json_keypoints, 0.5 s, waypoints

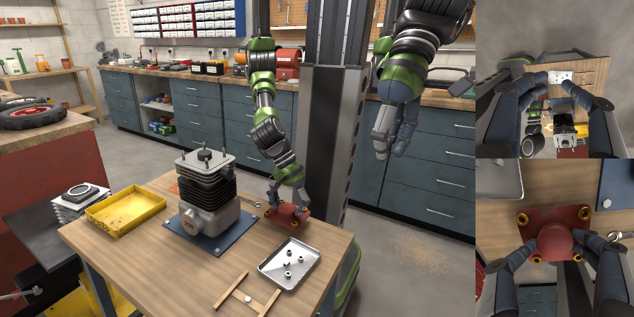R 417 93 54, 0 1 -100, 0 -100 -1, 49, tips 0 -33 145, 12 33 146, -12 32 146. L 537 334 349, 0 1 -100, 98 -20 0, 21, tips 0 19 145, 12 -19 146, -12 -18 147. Base. Camera 1027 395 549, -70 -56 -44, -61 79 -4
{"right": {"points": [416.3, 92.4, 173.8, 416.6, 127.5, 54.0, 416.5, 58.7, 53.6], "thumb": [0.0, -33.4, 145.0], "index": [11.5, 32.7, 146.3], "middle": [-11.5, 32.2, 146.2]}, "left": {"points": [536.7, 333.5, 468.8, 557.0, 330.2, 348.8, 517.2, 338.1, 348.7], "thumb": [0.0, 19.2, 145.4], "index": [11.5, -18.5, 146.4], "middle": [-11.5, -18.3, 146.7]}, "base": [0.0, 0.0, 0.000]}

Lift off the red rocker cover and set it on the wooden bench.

{"right": {"points": [414.5, 91.9, 145.7, 415.3, 119.7, 25.9, 415.8, 65.7, 25.5], "thumb": [0.0, -20.2, 142.3], "index": [11.5, 22.2, 144.4], "middle": [-11.5, 22.2, 144.3]}, "left": {"points": [536.7, 333.4, 468.8, 557.3, 330.1, 348.8, 516.8, 338.2, 348.8], "thumb": [0.0, 19.3, 145.2], "index": [11.5, -18.8, 146.3], "middle": [-11.5, -18.6, 146.8]}, "base": [0.1, -0.1, 0.000]}
